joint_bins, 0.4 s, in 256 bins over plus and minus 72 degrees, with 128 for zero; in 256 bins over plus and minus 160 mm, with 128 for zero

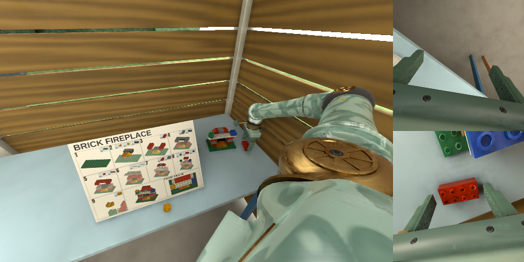R joints 86 98 -109 85 114 -66 137, 294 -649 773, 1 0 -100, 71 -70 1, 80. L joints 106 73 -78 137 147 -125 109, 351 290 1009, 0 0 -100, 0 100 0, 110. Torso joints 261. Base. Head -48 40. Camera 155 -63 1308, 51 -57 -64, -74 -67 0

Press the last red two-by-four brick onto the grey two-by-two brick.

126 125 126 126 128 133 126 185 128 128 128 128 128 128 128 255 128 128 128 128 128 128
